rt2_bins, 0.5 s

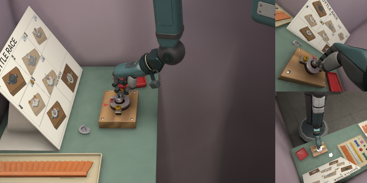R 534 182 74, 23 6 -97, 91 35 24, 0, tips 14 41 123, 17 53 124, 6 45 63. Base. Camera -212 913 861, 54 -59 -60, -75 -65 -4

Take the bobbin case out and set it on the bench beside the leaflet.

0 128 128 141 128 128 128 255 126 114 136 125 141 136 128 128 128 128 128 128
